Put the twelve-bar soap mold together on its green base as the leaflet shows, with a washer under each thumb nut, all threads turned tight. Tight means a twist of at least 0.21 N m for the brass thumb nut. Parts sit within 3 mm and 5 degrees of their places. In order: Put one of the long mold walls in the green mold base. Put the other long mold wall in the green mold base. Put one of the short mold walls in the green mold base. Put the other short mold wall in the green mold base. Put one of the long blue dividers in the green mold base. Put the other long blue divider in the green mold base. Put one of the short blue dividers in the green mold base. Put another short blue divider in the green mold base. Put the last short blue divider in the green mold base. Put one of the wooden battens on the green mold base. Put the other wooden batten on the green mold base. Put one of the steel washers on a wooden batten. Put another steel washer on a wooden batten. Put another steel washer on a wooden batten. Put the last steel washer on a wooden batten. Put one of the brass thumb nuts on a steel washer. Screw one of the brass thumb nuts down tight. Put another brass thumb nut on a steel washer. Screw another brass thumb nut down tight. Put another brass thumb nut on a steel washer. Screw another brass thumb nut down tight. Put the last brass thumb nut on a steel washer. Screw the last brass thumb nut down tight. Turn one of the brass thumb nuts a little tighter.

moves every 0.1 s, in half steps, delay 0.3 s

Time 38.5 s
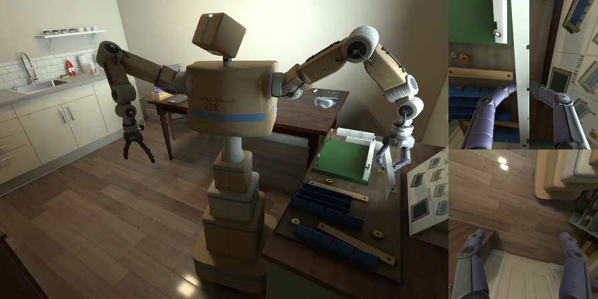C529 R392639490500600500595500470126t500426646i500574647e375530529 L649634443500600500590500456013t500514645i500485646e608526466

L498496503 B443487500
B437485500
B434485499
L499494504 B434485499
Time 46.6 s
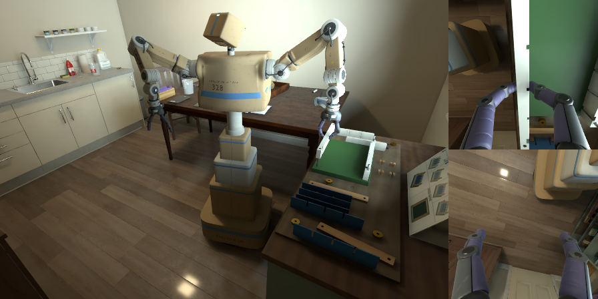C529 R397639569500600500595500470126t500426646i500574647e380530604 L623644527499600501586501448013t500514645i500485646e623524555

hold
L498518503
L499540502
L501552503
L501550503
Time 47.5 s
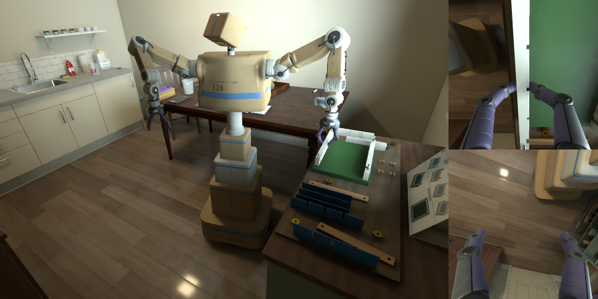C529 R397639569500600500595500470126t500426646i500574647e380530604 L623656527499600502586502448013t500514645i500485646e628535550

hold
L501498503
Lt500479490i500531484
Lt500493497i500512496
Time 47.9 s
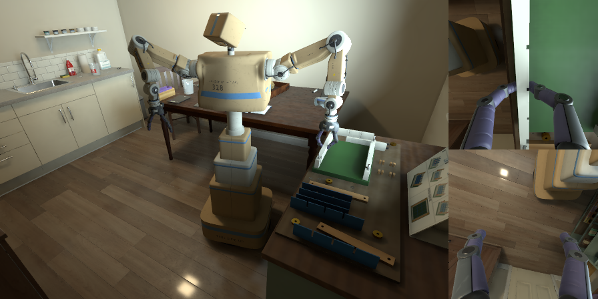C529 R397639569500600500595500470126t500426646i500574647e380530604 L623657527499600501586501448013t500514645i500485646e628536550

Lt500501500i500499500
Lt500503500i500497500
Lt500505500i500496500
Lt500509500i500492500
L499498502t500508501
Lt500504501i500496500
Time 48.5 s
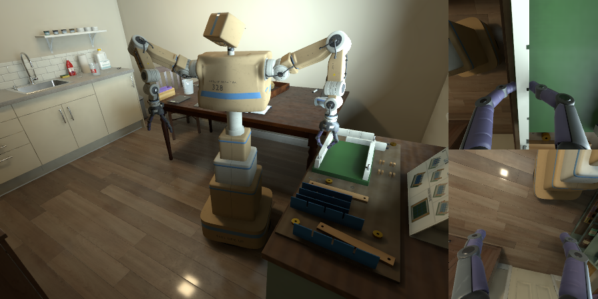C529 R397639569500600500595500470126t500426646i500574647e380530604 L623657527499600501586501448020t500518645i500481646e628536550

hold
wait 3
L501492503
L501476503t500501500
L499460502
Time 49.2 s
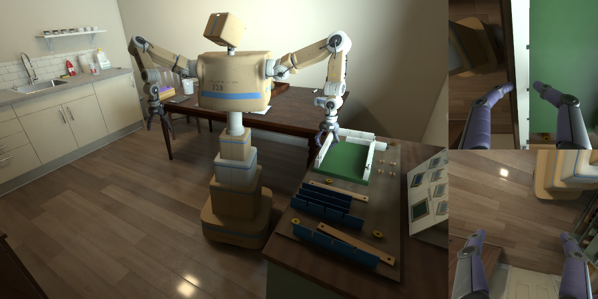C529 R397639569500600500595500470126t500426646i500574647e380530604 L623657527499600501586501448033t500525646i500475647e628536550

L499458502e481464506
L503464507500496500500
L526460522500482500500
L551456542500464500500
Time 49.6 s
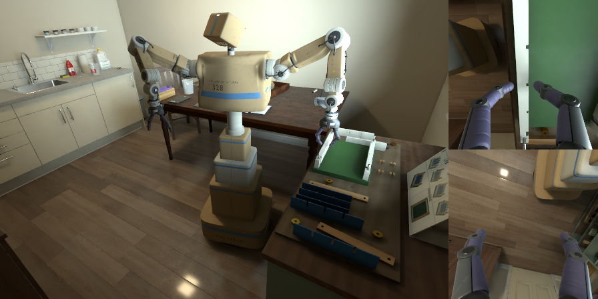C529 R397639569500600500595500470126t500426646i500574647e380530604 L623651527499600501586501448034t500526646i500475647e626530552

L570470557500450500500
L577492565500444500500
L580508567500442500500
L581514565500444500500
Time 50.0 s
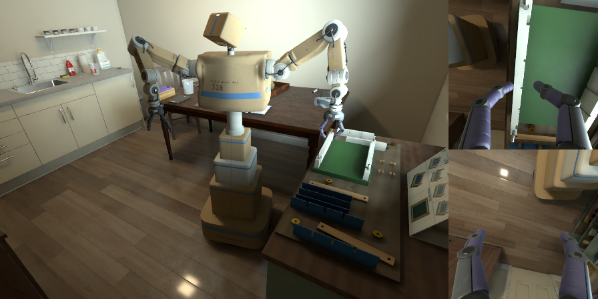C529 R397639569500600500595500470126t500426646i500574647e380530604 L632644534499600501595501469034t500526646i500475647e626524561

L580514564499444497500
L579512566499444497500
L579512566501444498500
L580512567501442498500
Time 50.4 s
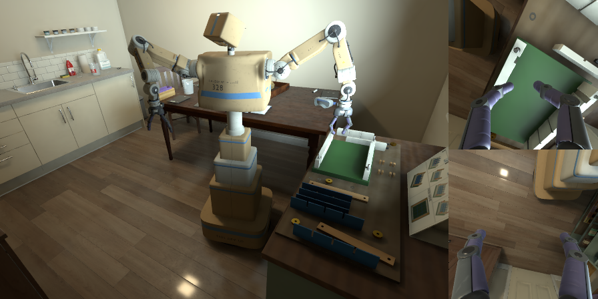C529 R397639569500600500595500470126t500426646i500574647e380530604 L650647547499600500599501511034t500526646i500475647e631527569

L579512566501442498500
L577512565499444497500
L579512566499444497500
L576512562501446498500
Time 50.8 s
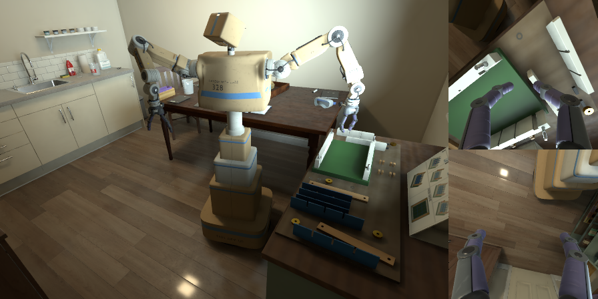C529 R397639569500600500595500470126t500426646i500574647e380530604 L667650561499600500587501550034t500526646i500475647e636533575

L567510555501452498500
L551506542501464498500
L526500525501480498500
L508498510
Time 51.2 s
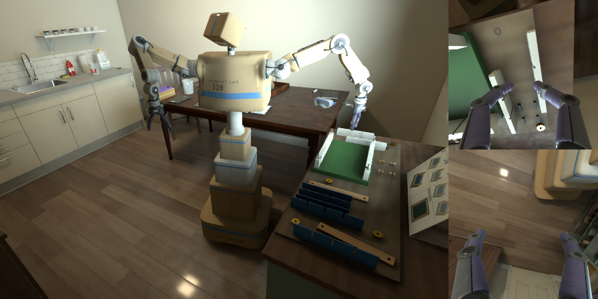C529 R398639569500600500595500470126t500426646i500574647e380530604 L683653573499600500561501580034t500526646i500475647e641542581

hold
hold
hold
hold
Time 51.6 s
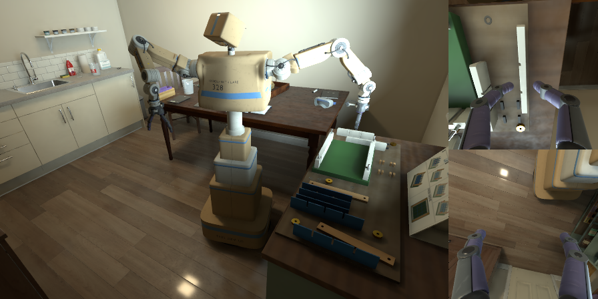C529 R397639569500600500595500470126t500426646i500574647e380530604 L687653576500600500553500585034t500526646i500475647e642544582

L499498502
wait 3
L501512503498500499500t500497499i500503499
L501526503t500493498i500510497
L499534502t500497499i500504499
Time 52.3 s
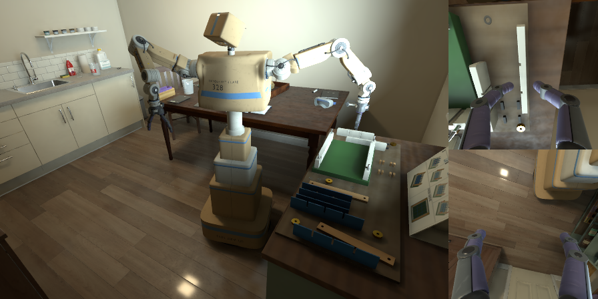C529 R397639569500600500595500470126t500426646i500574647e380530604 L687654576500600500553500585034t500526646i500475647e642544582

L499534502t500494499i500509498
L499526502t500502501i500496502
L498518503i500495502
L498508503t500504501
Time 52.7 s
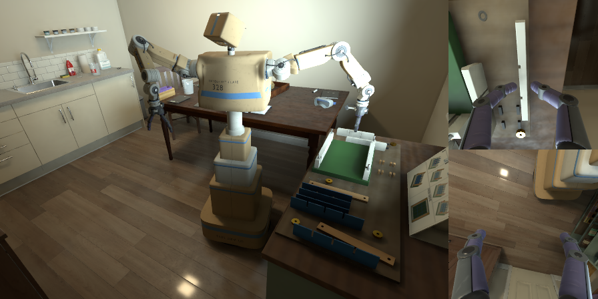C529 R398639569500600500595500470126t500426646i500574647e380530604 L687661576500600500553500585021t500520645i500482645e643550582

hold
hold
hold
Lt500496500i500505500
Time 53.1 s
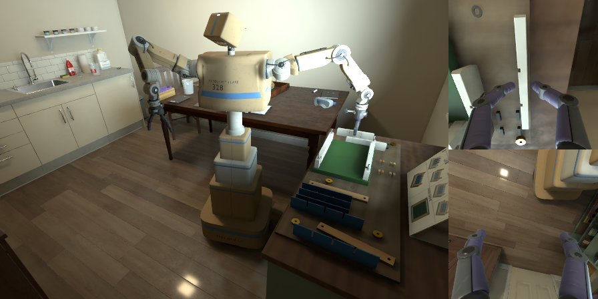C529 R397639569500600500595500470126t500426646i500574647e380530604 L687663576500600500553500585029t500523646i500478647e644552581

hold
Lt500496500i500505500
Lt500496500i500505500
Lt500496500i500505500
Lt500496500i500505500
Lt500496500i500505500
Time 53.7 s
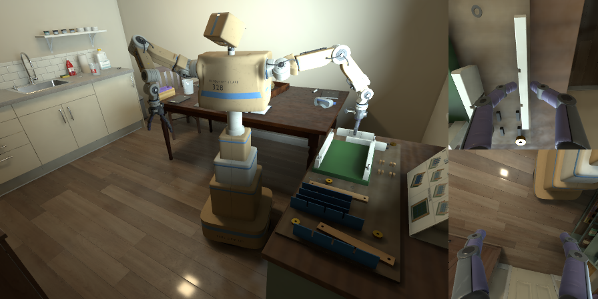C529 R397639569500600500595500470126t500426646i500574647e380530604 L687663576500600500553500585020t500519646i500483647e644552581

Lt500496500i500505500
Lt500495498i500509496
Lt500484492i500524487
Lt500475485i500537475
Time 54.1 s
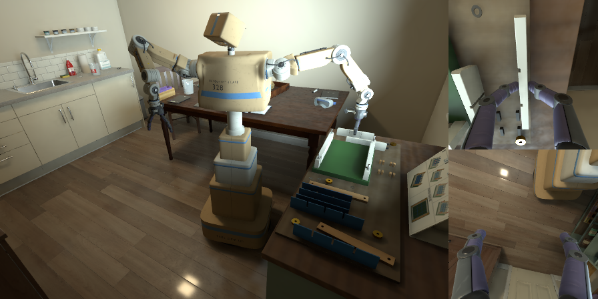C529 R397639569500600500595500470126t500426646i500574647e380530604 L687663576500600500553500585011t500515646i500487647e644552581

Lt500473484i500538473
L501486503t500473485i500539474
L501466503i500539473
L490446490
L474428468
